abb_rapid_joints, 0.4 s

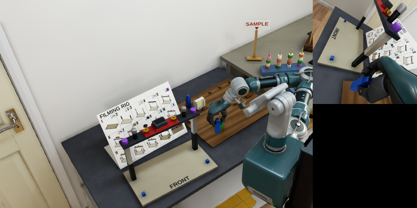R joints 112 78 -104 131 96 -54 3, 416 -165 912, 2 2 -100, 65 76 3, 16, tips 15 29 124, 24 60 125, 6 61 125, -10 42 56, -22 41 51. Torso joints 558. Base. Camera -286 852 2085, 57 -52 -64, -73 -67 -11
MoveAbsJ [112.3,78.4,-104.3,130.9,96.0,-54.5,3.2], vmax, fine, tool0;
g_MoveTo 16.3;
Set_thumb [14.8,28.9,124.0];
Set_index [24.0,59.9,125.4];
Set_middle [6.2,60.6,125.3];
Set_ring [-10.5,42.1,56.2];
Set_little [-21.9,41.4,50.9];
Set_torso [557.6];
Set_base [0.0,0.0,0.0];

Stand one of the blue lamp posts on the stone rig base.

MoveAbsJ [111.1,63.9,-107.0,136.1,92.1,-47.3,8.8], vmax, fine, tool0;
g_MoveTo 1.7;
Set_thumb [17.5,52.6,115.9];
Set_index [21.5,46.3,120.4];
Set_middle [5.3,49.4,119.7];
Set_ring [-10.7,42.3,56.0];
Set_little [-21.5,41.4,50.8];
